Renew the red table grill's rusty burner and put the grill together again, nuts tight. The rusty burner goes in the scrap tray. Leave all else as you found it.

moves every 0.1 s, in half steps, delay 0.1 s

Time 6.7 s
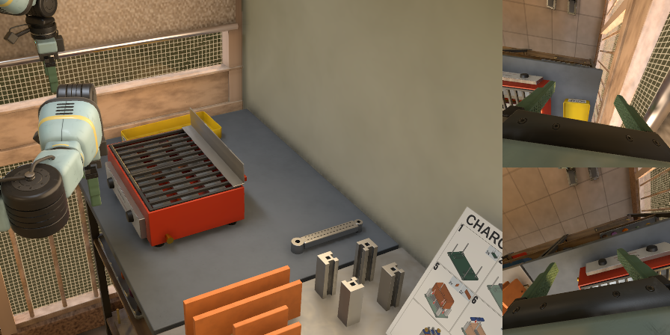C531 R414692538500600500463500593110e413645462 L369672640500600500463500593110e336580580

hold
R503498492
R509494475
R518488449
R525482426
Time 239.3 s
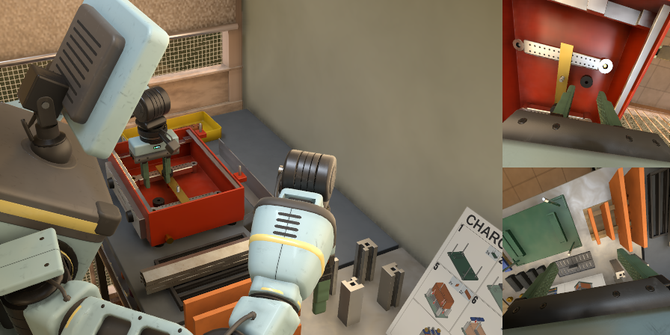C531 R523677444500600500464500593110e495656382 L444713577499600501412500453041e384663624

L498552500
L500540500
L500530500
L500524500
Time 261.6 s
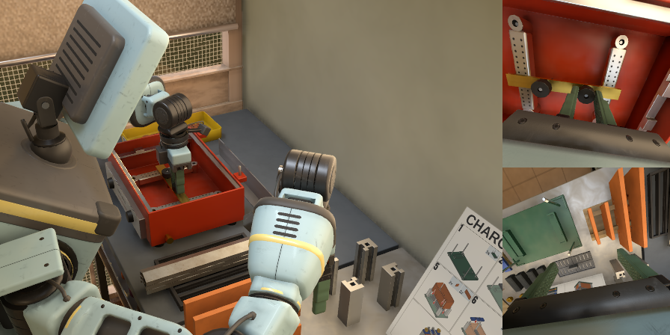C531 R523677444500600500464500593110e495656382 L456718582500600500530500405029e391666623

L500504500500600500500
L500504500500580500500
L500504500500552500500
L500504500500526500500
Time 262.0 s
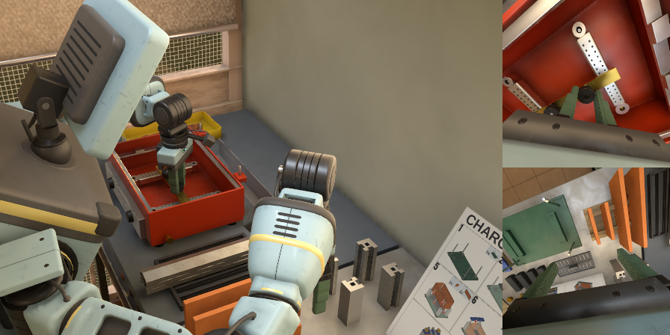C531 R523677444500600500464500593110e495656382 L456718582500600500466500406029e391666623

L500504500500510500500
hold
hold
L500504500500498500512
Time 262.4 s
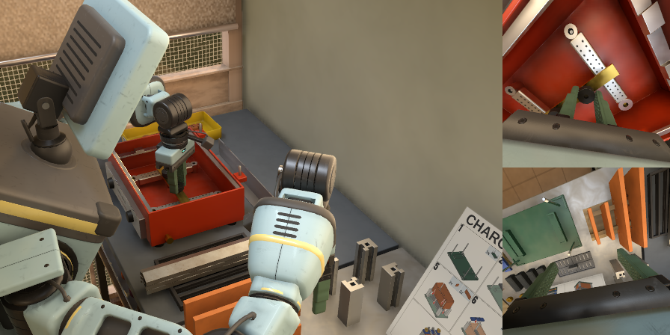C531 R523677444500600500464500593110e495656382 L456718582500600500459500409029e391666623

hold
hold
hold
L500498500500498500500
L500498500500482500500
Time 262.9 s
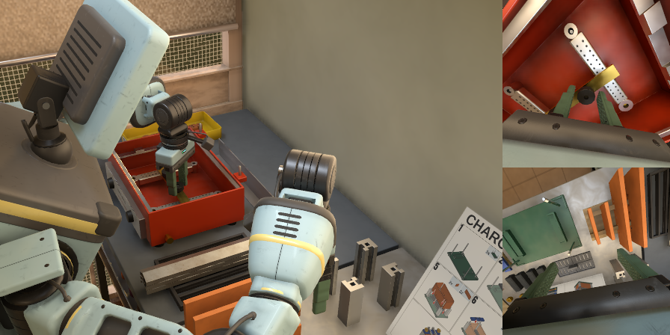C531 R523677444500600500464500593110e495656382 L456719582500600500460500409041e391666623

L500500500500462500500
L500500500500434500500e500494500
L500500500500410500500
L500500500500398500500
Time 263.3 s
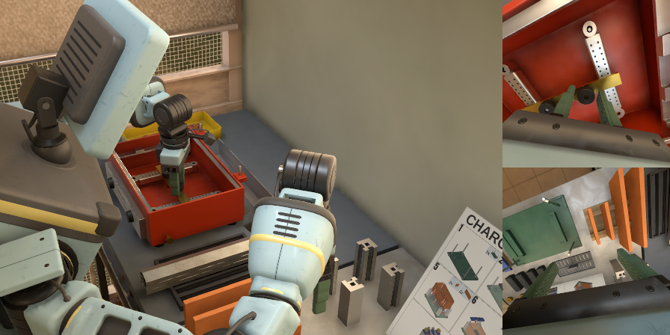C531 R523677444500600500464500593110e495656382 L456719582500600500495500400041e391666623

L500502500500394500500
L500500500500394500500e500496500
L500498500500394500500
L500498500500394500500
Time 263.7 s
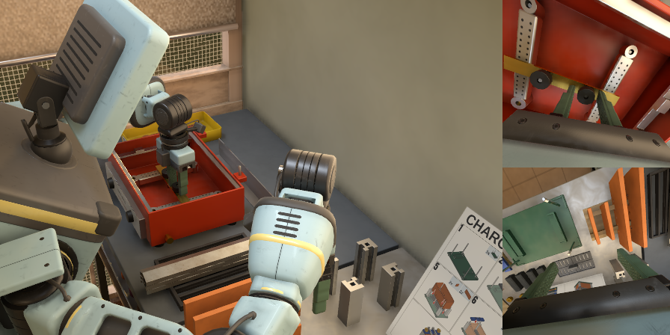C531 R523677444500600500464500593110e495656382 L456719582500600500566500425041e391666623

L500502500498396500500
L500500500498396500500e498496500
L500500500500394502500
L500500500500394502500
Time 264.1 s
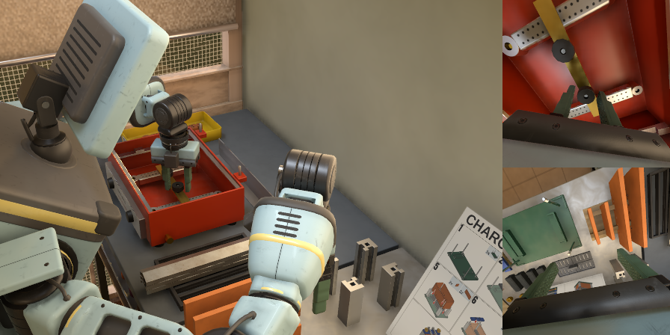C531 R523677444500600500464500593110e495656382 L456719582500600500600500494041e391666623

L500500500500396500500
L500500500500394500500e500496500
L500500500500396500500
L500498500500396500500
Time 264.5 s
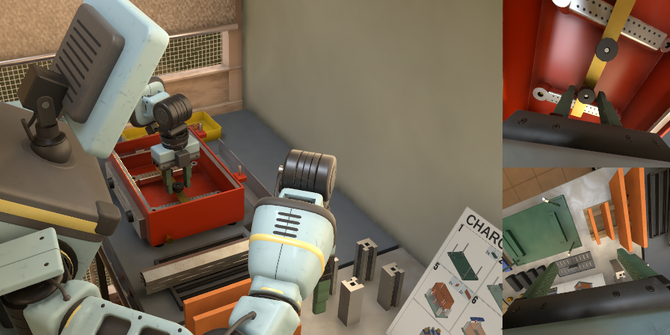C531 R523677444500600500464500593110e495656382 L456719582500600500576500565041e391666623

L500500500500394500500
L500500500500394500500e500496500
L500500500498396500500
L500500500498396500500
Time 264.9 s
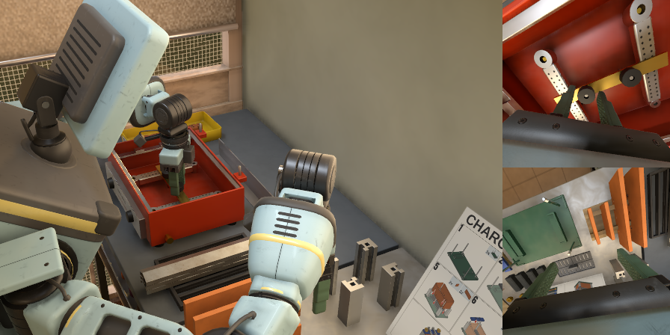C531 R523677444500600500464500593110e495656382 L456719582500600500508500600041e391666623

L498500500500394502500
L500498500500394500500e500496500
L500500500500394500500
L500500500500396500500
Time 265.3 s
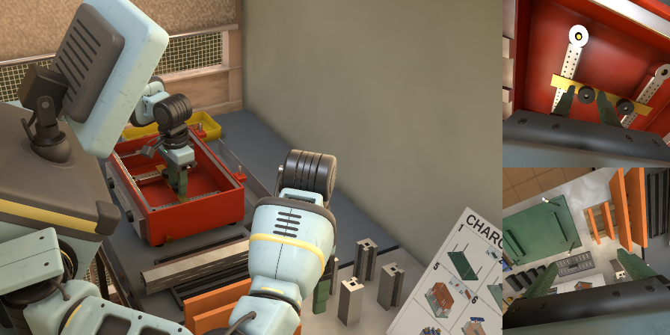C531 R523677444500600500464500593110e495655382 L456719582500600500436500576041e391666623

L500500500500396500500e500498500
L500500500500396500500
L500500500498394500500
L500500500498394500500
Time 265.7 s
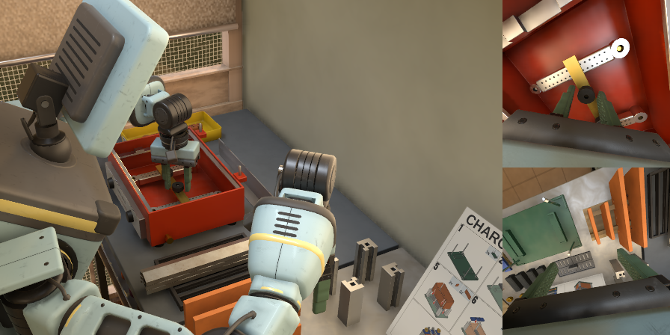C531 R523677444500600500464500593110e495655382 L456719582500600500400500510041e391665623

L500500500500398500500e500494500
L500500500500420500500
L500500500500446500500
L500500500500474500500
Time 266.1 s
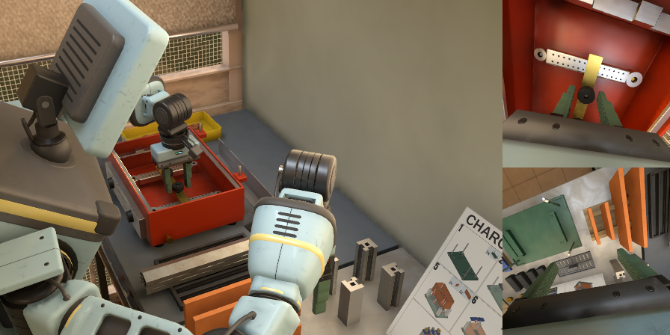C531 R523677444500600500464500593110e495655382 L456718582500600500415500447041e391665623

hold
hold
L500500500500500500460
hold
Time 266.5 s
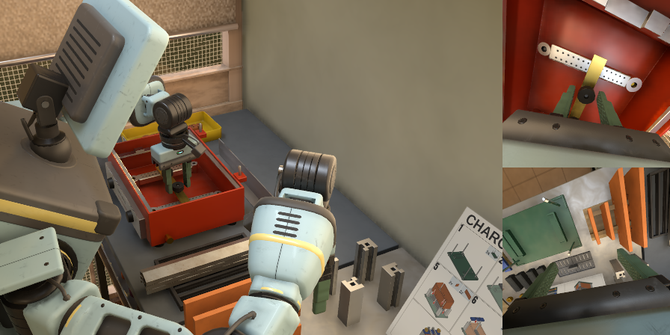C531 R523677444500600500464500593110e495655382 L456719582500600500419500441041e391665623

hold
hold
L500500500500504500500
L500500500500518500500
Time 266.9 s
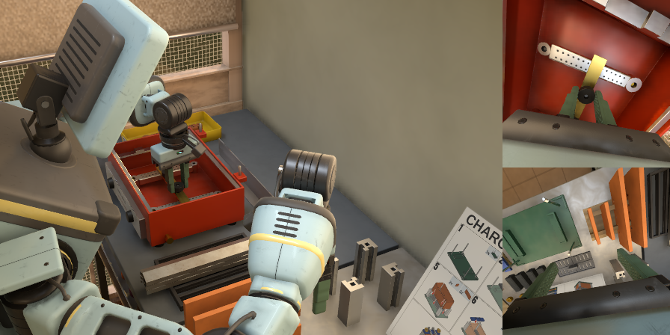C531 R523677444500600500464500593110e495655382 L456719582500600500419500441029e391665623

L500500500500536500500
L500500500500566500500
L500502500500592500500
L500502500500604500500e502496500
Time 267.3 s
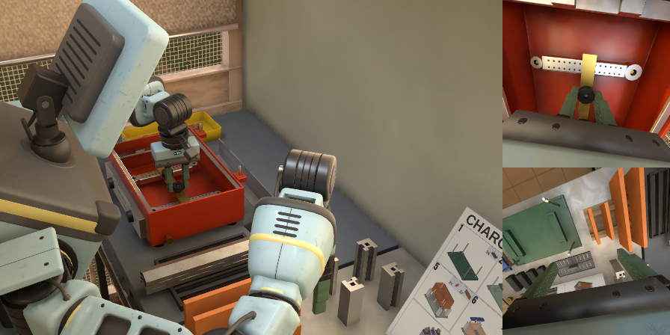C531 R523677444500600500464500593110e495655382 L456719582500600500403500474029e391666623

L500502500500604500500
L500502500500604500500
L500502500500606500500
L500502500500606498500e502498498
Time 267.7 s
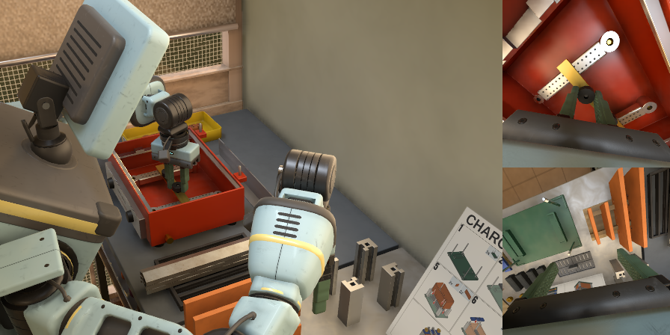C531 R523677444500600500464500593110e495656382 L456719582500600500413500549029e391666623

L502502500500606498500
L502502500500606498500
L502502500500606498500
L502502500500604498500e500498500
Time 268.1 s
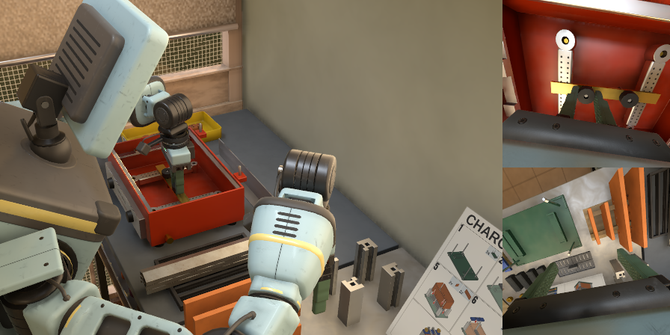C531 R523677444500600500464500593110e495656382 L456719582499600500473500596029e391666623

L502502500500606498500
L502502500500606498500
L502502500500604498500e498498500
L502502500498604498500
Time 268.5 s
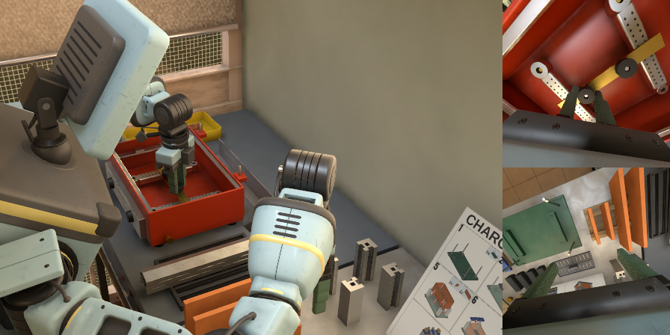C531 R523677444500600500464500593110e495656382 L456719582499600500548500588029e392666623

L502502500498606498500
L502502498498606498500
L502504498498606498500e496498501
L502504498498606498500
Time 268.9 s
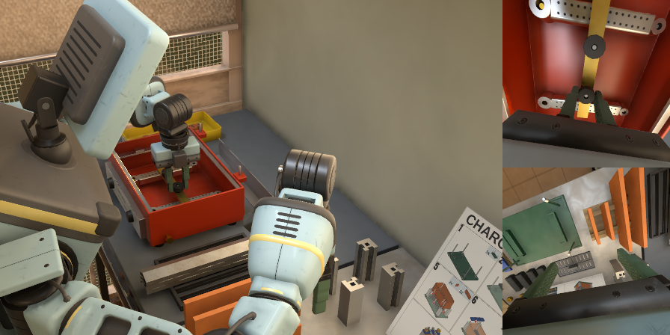C531 R523677444500600500464500593110e495656382 L456719582500600501596500529029e392666623

L500504498498604500500
L500504498498604500500
L500504498498606500500e500498500
L500504498498606500500
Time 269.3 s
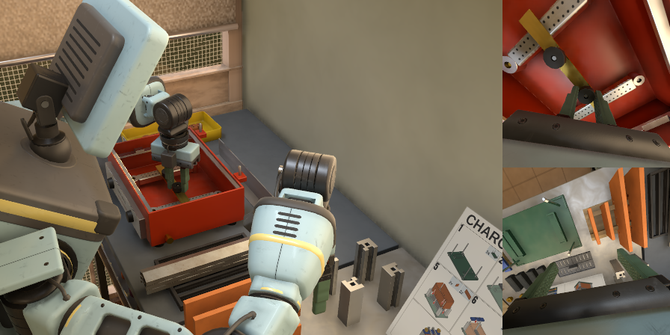C531 R523677444500600500464500593110e495655382 L456719582500600501589500454029e391666623

L500504498498606500500
L500504498498606500500
L500504498498606500500e498498500
L500504498498606500500
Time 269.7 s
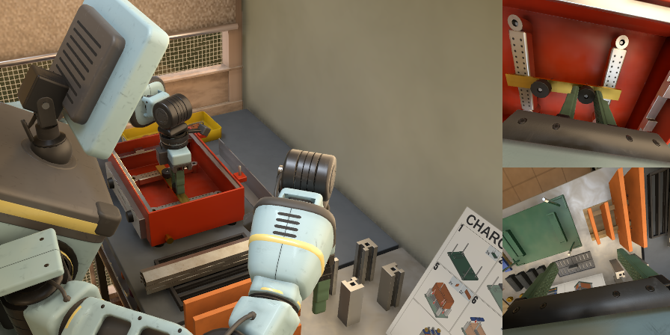C531 R523677444500600500464500593110e495656382 L456719582500600501530500405029e391666623

L500504500500600500500
L500504500500580500500
L500504500500554500500
L500504500500528500500
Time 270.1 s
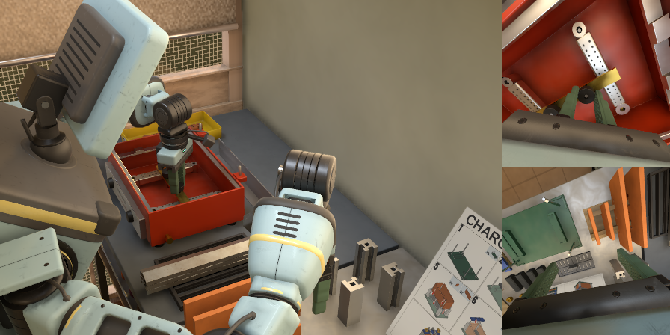C531 R523677444500600500464500593110e495656382 L456719582500600500466500406029e391666623

hold
hold
L500504500500498500512
hold
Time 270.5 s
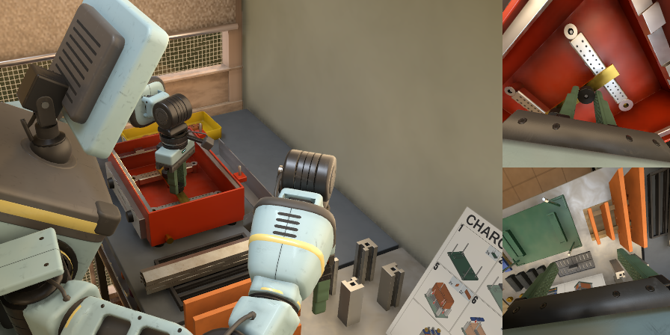C531 R523677444500600500464500593110e495656382 L456719582500600500459500409029e391666623

hold
hold
L500500500500496500500
L500500500500482500500
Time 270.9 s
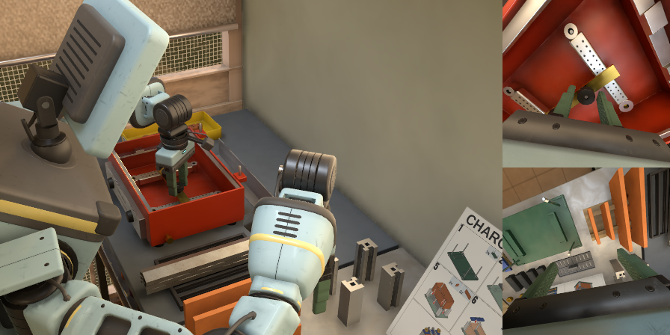C531 R523677444500600500464500593110e495656382 L456719582500600500460500409041e391666623

L500500500500464500500
L500500500500434500500e500496500
L500500500500408500500
L500498500498398500500
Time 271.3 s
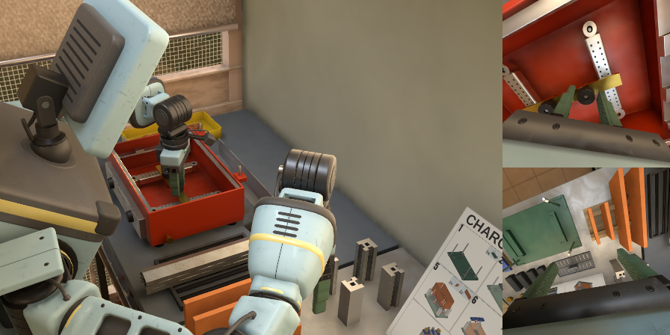C531 R523677444500600500464500593110e495655382 L456719582500600500495500400041e391666623

L500500500498396500500e500496500
L500500500500396502500
L500498500500394502500
L500498500500394500500
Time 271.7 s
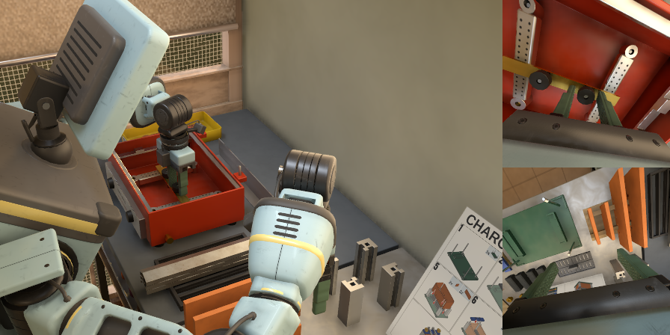C531 R523677444500600500464500593110e495656382 L456719582500600500566500425041e391666623

L498502500500394500500e498496500
L500500500500396500500
L500500500500394500500
L500500500500396500500
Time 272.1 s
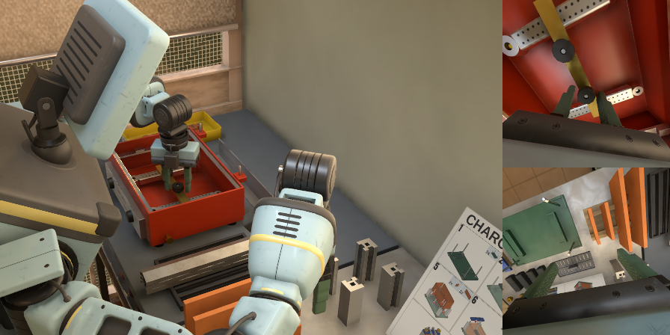C531 R523677444500600500464500593110e495656382 L456719582500600500600500493041e391666623

L500500500500394502500e502498500
L500500500500394502500
L500500500500394500500
L500500500500396500500
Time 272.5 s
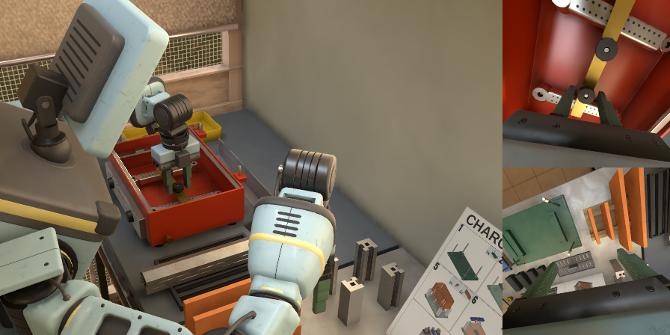C531 R523677444500600500464500593110e495655382 L456719582500600500576500566041e391666623

L500498500500396500500e496494502
L500500500498396500500
L500500500500394500500
L500500500500394500500
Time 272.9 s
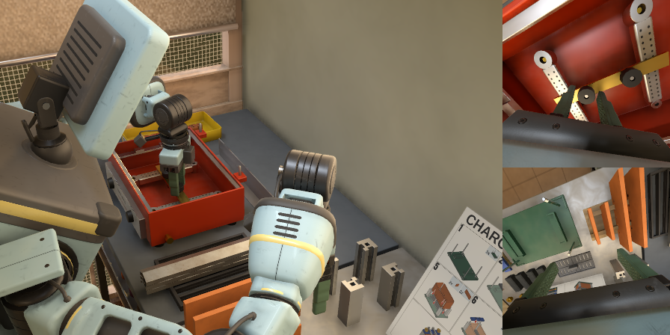C531 R523677444500600500464500593110e495656382 L456719582500600500508500600041e391666623

L500500500500396500500e500498500
L500500500500396500500
L500500500500394500500
L500500500500394500500e500498500
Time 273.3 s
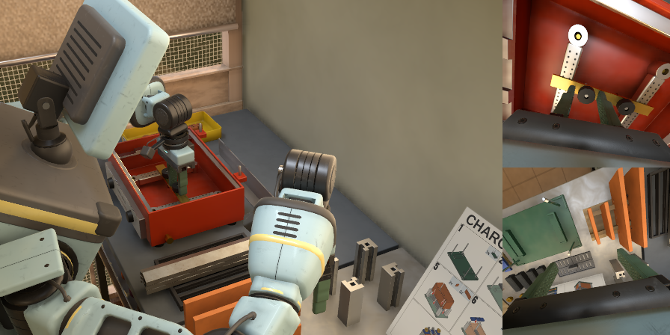C531 R523677444500600500464500593110e495656382 L456719582500600500436500577041e391666623

L500500500498396500500
L500500500498396500500
L500500500500394500500
L500500500500394500500e504494498
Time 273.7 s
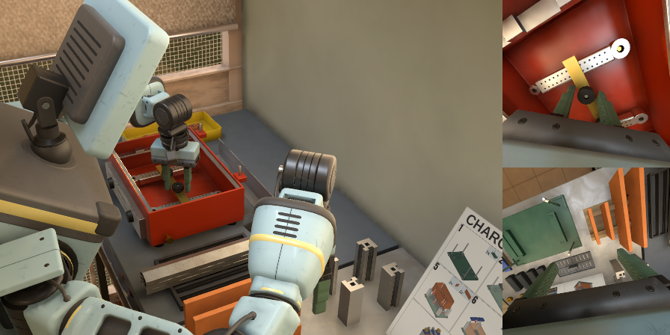C531 R523677444500600500464500593110e495656382 L456719582500600500400500510041e391666623

L500500500500398500500
L500498500500420500500
L500500500500448500500
L500500500500474500500
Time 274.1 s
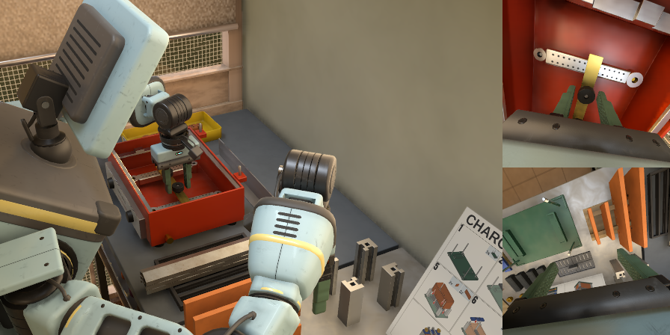C531 R523677444500600500464500593110e495656382 L456719582500600500415500447041e391666623

hold
hold
L500500500500500500460
hold
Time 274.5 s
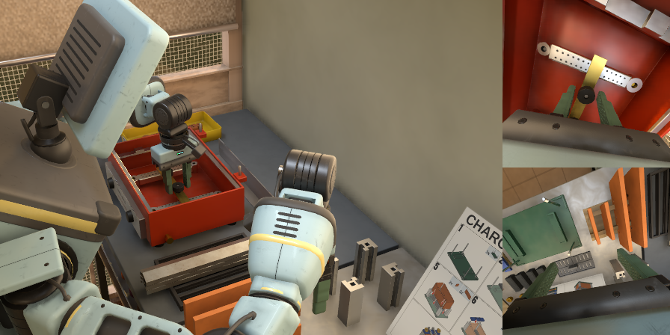C531 R523677444500600500464500593110e495656382 L456719582500600500419500441039e391666623

hold
hold
L500500500500504500500
L500500500500518500500
L500500500500536500500
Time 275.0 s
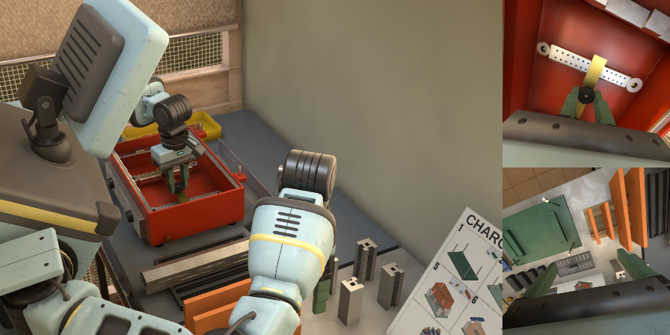C531 R523677444500600500464500593110e495656382 L456719582500600500419500442027e391666623

L500502500500566500500
L500502500500592500500e500498500
L500502500500602500500
L500502500500604500500
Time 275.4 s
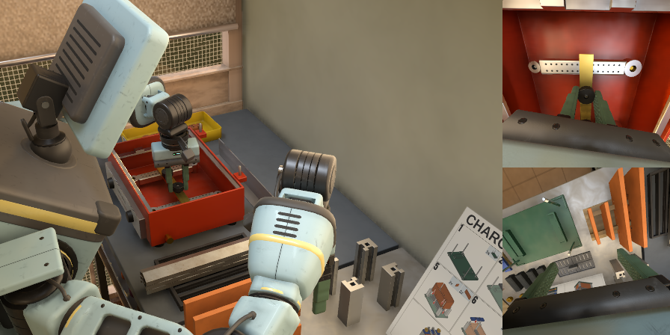C531 R523677444500600500464500593110e495655382 L456719582500600500401500483027e391666623

L500502500500604500500e502498500
L500502500500604500500
L500504500500604500500
L500504500500606498500
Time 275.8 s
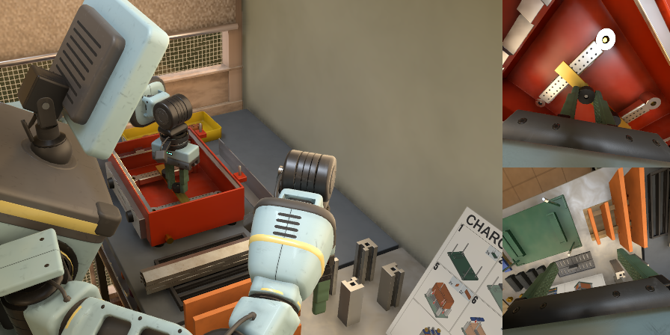C531 R523678444500600500464500593110e495656382 L456719582500600500417500556027e391666623

L502504500500606498500e498498500
L502504500500604498500
L502504500500604498500
L502504500500606498500
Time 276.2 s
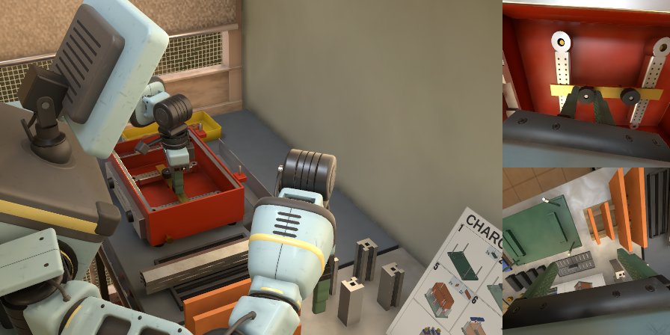C531 R523677444500600500464500593110e495656382 L456719582500600500480500598027e391666623

L502504500500606498500e498498500
L502506500500606498500
L502506500498604498500
L502506500498604498500
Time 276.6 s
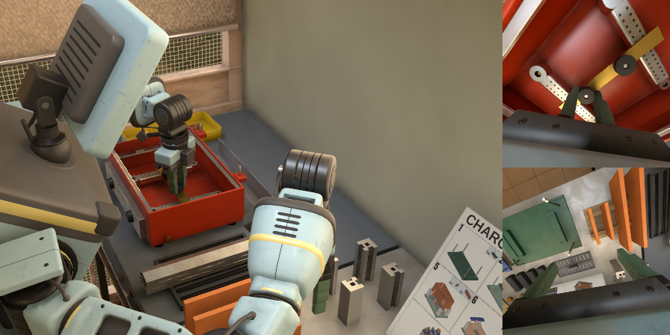C531 R523677444500600500464500593110e495656382 L456719582500600500555500584027e391666623

L502506498498606498500e498498500
L502506498498606500500
L500506498498604500500
L500508498498604500500
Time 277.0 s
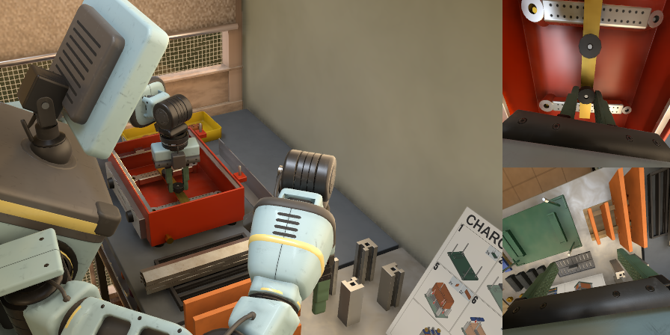C531 R523677444500600500464500593110e495656382 L456719582500600501598500522027e391666623

L500508498498606500500e498500500
L500508498498604500500e500498500
L500508498500584500500
L500508498500560500500
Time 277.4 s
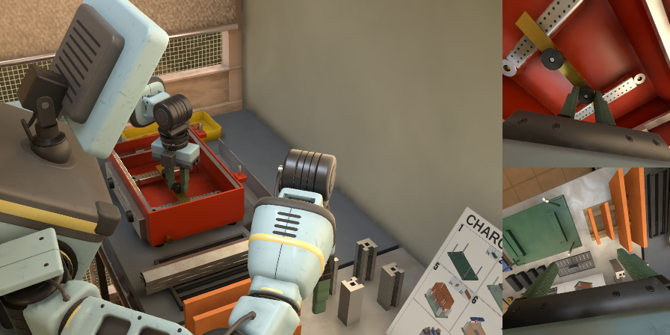C531 R523677444500600500464500593110e495656382 L456719582500600500587500451027e391666623

L500508500500536500500
hold
hold
L500508500500508500514
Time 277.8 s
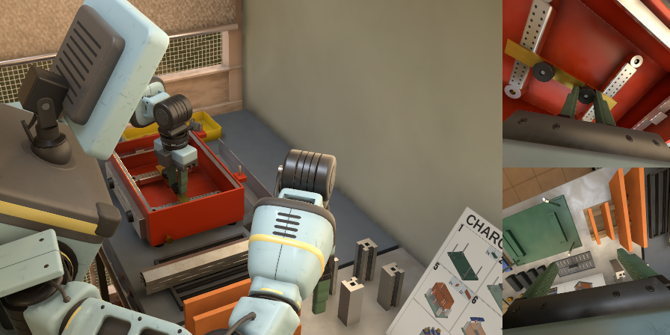C531 R523677444500600500464500593110e495656382 L456719582500600500573500431027e391666623

hold
hold
hold
hold
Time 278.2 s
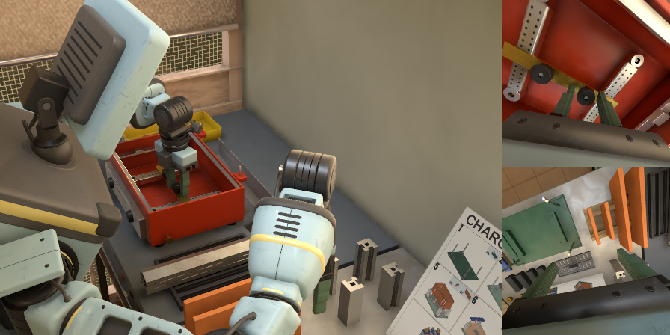C531 R523677444500600500464500593110e495656382 L456720582500600500571500429041e391666623

hold
hold
L500484500
L500464500
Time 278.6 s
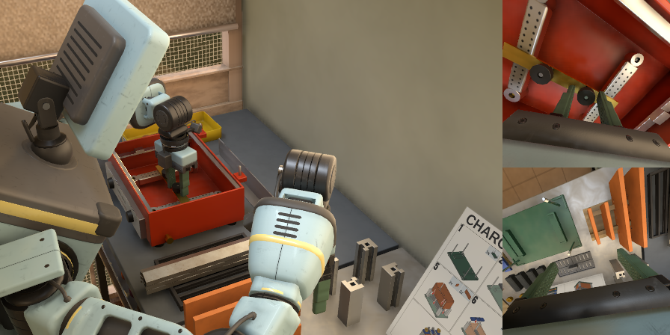C531 R523677444500600500464500593110e495656382 L456720582500600500570500429041e391666623

L500442500
L500432500500502500500
L500448500500520500500e500476500
L502470502500542500500
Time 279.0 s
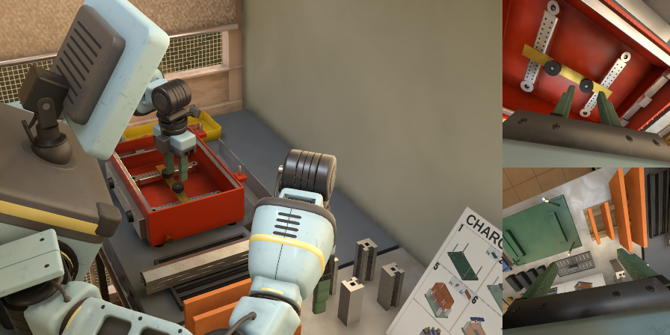C531 R523677444500600500464500593110e495656382 L456708582500600500569500427041e392663623

L502480502500564500500
L500480502500576500500
L500478502500580500500
L500478502502576498500
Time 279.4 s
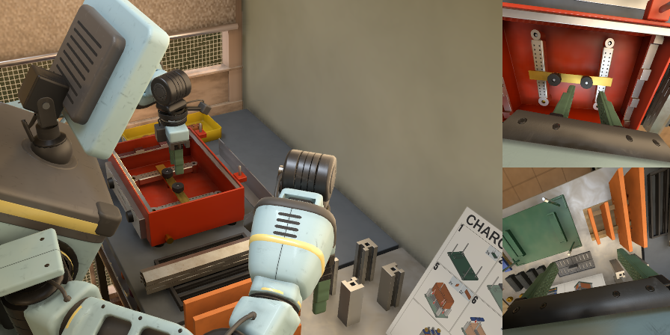C531 R523677444500600500464500593110e495656382 L456703582500600500527500404041e392661623

L502484500500558498500e498488500
L500490500500538500500e498488500
L500494502500518500500e502498498
hold
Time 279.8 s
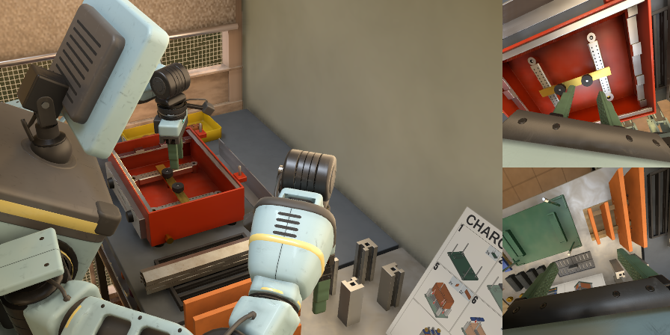C531 R523677444500600500464500593110e495656382 L456700582501600500489500401041e392659623

hold
hold
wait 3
L500484500
L500468498500496500514
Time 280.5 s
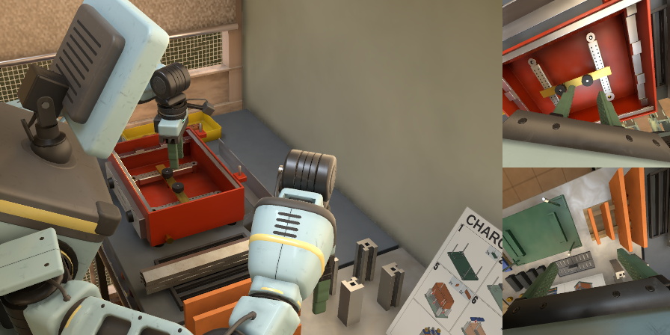C531 R523677444500600500464500593110e495656382 L456699583501600500489500401041e392660623

L505458489500480500500
L509462477500460500500
L515476464500440500500
L518492455500424502500e541478487
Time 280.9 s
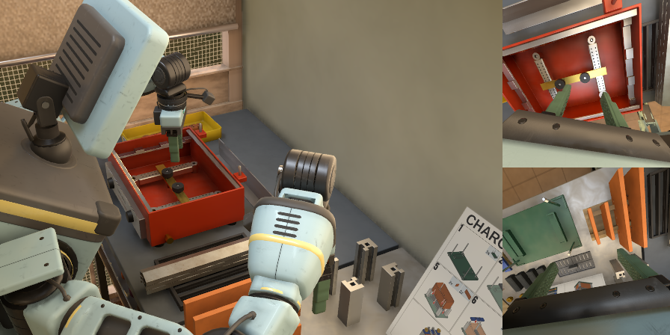C531 R523677444500600500464500593110e495656382 L457692580501600500504500400055e395657622

L520500453500416500500
L520500453500414500500
L520500453498414500500
L522500451498414500500e542480480
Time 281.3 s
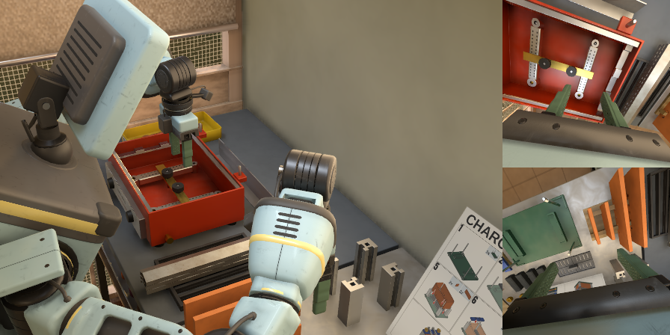C531 R523677444500600500464500593110e495656382 L461691570501600501559500419055e404653619

L520500451500414500500
L520500451500414500500
L520502453500414500500
L520500453500414498500e537480475
